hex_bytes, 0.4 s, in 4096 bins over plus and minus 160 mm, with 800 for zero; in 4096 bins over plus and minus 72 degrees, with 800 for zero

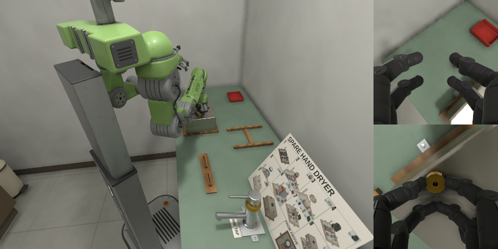R 35 680 1068, 0 100 0, -87 0 49, 19, tips 19 -17 146, 18 17 146, -18 6 143, -18 -4 143. L -61 489 1403, 44 71 55, 79 0 -62, 34, tips 19 25 146, 18 -25 146, -18 -25 146, -18 25 147. Base. Camera 807, -5 58 82, 100 8 0

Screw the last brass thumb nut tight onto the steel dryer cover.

85174F7FC7FD800DA0F748008008008008008008008008008008008008008047FD800800800BB3800800800800800800800800800800800800800800800
